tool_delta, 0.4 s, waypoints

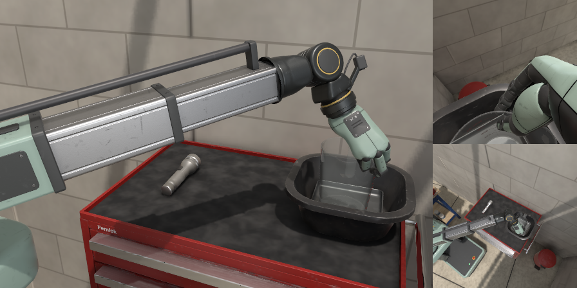R 309 364 727, 36 84 41, 39 27 -88, 2, tips 10 38 125, 21 53 125, 6 57 125, -10 43 56. Camera 525, 0 40 91, 100 0 0

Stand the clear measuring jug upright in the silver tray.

R508484444500500500524t504487500i501515501m500513500r500499505
